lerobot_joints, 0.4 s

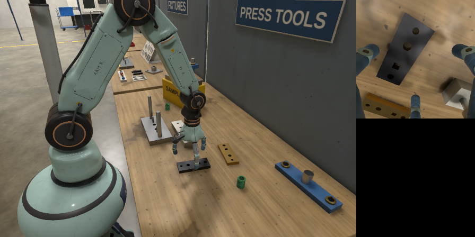R joints -4 26 126 -1 24 -79, 387 29 40, -1 0 -100, 11 99 0, 120, tips 0 -68 147, 59 34 146, -59 34 147. Torso joints 319. Base. Camera 124 -617 608, 27 83 -50, 95 -32 -2
{"j1.pos": -4.1, "j2.pos": 26.0, "j3.pos": 125.8, "j4.pos": -0.5, "j5.pos": 24.3, "j6.pos": -79.1, "grip.pos": 84, "thumb_x.pos": 0.0, "thumb_y.pos": -68.0, "thumb_z.pos": 146.8, "index_x.pos": 58.7, "index_y.pos": 34.1, "index_z.pos": 146.4, "middle_x.pos": -58.9, "middle_y.pos": 33.7, "middle_z.pos": 146.5, "t1.pos": 319.0, "forward.pos": 0.0, "left.pos": 0.0, "turn_left.pos": 0.0}

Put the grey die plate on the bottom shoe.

{"j1.pos": -4.1, "j2.pos": 29.1, "j3.pos": 125.7, "j4.pos": -0.6, "j5.pos": 21.3, "j6.pos": -79.5, "grip.pos": 85, "thumb_x.pos": 0.0, "thumb_y.pos": -68.2, "thumb_z.pos": 146.8, "index_x.pos": 58.8, "index_y.pos": 33.9, "index_z.pos": 146.7, "middle_x.pos": -58.8, "middle_y.pos": 33.8, "middle_z.pos": 146.8, "t1.pos": 319.0, "forward.pos": -0.1, "left.pos": 0.1, "turn_left.pos": 0.0}
